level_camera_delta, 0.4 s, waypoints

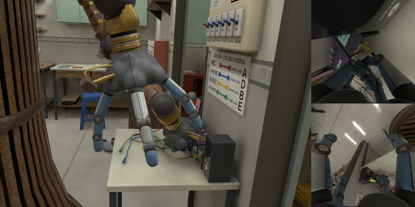R -9 200 488, 25 97 3, -10 0 100, 195, tips 0 -110 179, 109 0 179, 0 109 179, -109 0 179. L 155 433 876, 43 79 43, 9 44 -89, 2, tips 0 -4 163, -26 0 110, 0 -25 167, 15 0 140. Base. Camera 1248, 1 26 96, 100 -4 0

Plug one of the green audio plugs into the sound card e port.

R501501500t500500500i500500500m500500500r500500500 L489501499500499500498t500488487i501500503m499521486r507500488 B501500500
